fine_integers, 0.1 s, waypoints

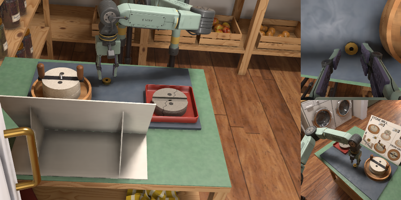R 661 -88 66, 0 0 -100, 36 -93 0, 44. Camera 1773 158 886, -77 -5 -64, -14 99 10
66065,-8786,6645,-30842,-5789,-10,4389

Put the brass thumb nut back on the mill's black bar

66067,-8784,5145,-31103,-4167,-18,4387
